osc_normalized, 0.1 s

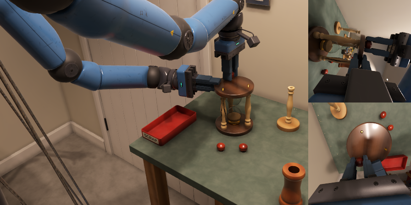R 658 -8 167, 0 0 -100, -98 -20 0, 23. L 609 4 146, 45 -89 0, 0 0 100, 13. Base. Camera -96 -718 718, 46 72 -52, 79 -60 -12

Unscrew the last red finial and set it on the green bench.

[0.000, 0.000, 0.000, 0.000, 0.000, 0.282, 1.00, 0.000, 0.000, 0.000, 0.000, 0.000, 0.000, 0.99, 0.000, 0.000, 0.000]
